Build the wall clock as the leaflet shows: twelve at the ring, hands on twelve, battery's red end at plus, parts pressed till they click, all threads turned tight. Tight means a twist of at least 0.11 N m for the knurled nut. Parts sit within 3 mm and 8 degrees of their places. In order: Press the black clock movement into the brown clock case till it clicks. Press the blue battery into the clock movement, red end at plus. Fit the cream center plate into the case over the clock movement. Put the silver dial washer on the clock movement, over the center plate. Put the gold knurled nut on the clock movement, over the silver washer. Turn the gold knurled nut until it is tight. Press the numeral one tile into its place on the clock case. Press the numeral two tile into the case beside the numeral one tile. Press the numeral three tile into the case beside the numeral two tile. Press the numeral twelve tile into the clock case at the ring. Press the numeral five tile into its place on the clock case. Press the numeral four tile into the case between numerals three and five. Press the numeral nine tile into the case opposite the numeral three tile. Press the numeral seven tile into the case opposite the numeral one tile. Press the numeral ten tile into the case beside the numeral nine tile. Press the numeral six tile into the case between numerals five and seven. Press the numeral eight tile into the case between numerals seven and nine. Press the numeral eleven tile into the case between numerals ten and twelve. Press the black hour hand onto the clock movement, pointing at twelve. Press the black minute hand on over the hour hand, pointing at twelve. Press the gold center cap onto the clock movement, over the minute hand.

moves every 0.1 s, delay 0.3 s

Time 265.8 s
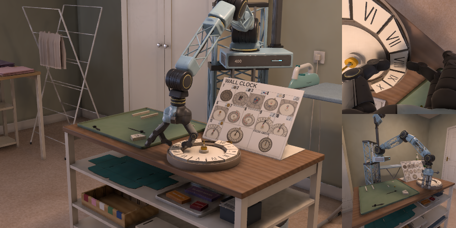C515 R507667734496600501403496526040t500466656i530615665m500529658r470615665e568528806

R470497537500516500500i500503497r500504497
R464500544500520500500i500502498m500501501
R462501546501522499500i500502499r500501499
R461502546501523500500
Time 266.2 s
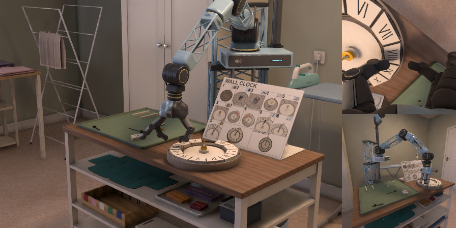C515 R500663743496600502406496534044t500465657i530622658m500532659r470622659e564523809

R462502546500523500500
R462501547500523500500r500501499
R462502547500523500500
R465504544501519500500
